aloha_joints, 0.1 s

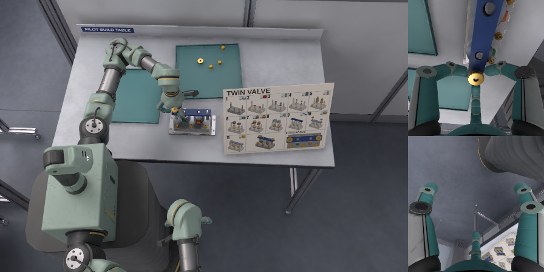R joints 105 37 -77 126 -111 125 139, 355 -140 185, 0 0 -100, 0 100 0, 142, tips 0 -82 147, 71 41 147, -71 41 147. L joints 76 82 -60 131 -128 129 -54, 320 391 101, 1 1 -100, 55 -84 0, 35, tips 0 26 133, 22 -13 133, -22 -13 133. Torso joints 333. Base. Camera 412 -413 1436, 1 45 -89, 100 -7 -2
[1.320, 1.433, -1.050, 2.294, -2.238, 2.256, -0.936, 0.24, 0.000, 0.026, 0.133, 0.022, -0.013, 0.133, -0.022, -0.013, 0.133, 1.824, 0.647, -1.335, 2.206, -1.939, 2.184, 2.425, 1.00, 0.000, -0.082, 0.147, 0.071, 0.041, 0.147, -0.071, 0.041, 0.147, 0.333, 0.000, 0.000, 0.000]

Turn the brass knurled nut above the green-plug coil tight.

[1.261, 1.424, -0.980, 2.289, -2.260, 2.293, -0.253, 0.24, 0.000, 0.026, 0.133, 0.022, -0.012, 0.133, -0.022, -0.013, 0.133, 1.824, 0.647, -1.335, 2.206, -1.939, 2.184, 2.425, 1.00, 0.000, -0.082, 0.147, 0.071, 0.041, 0.147, -0.071, 0.041, 0.147, 0.333, 0.000, 0.000, 0.000]
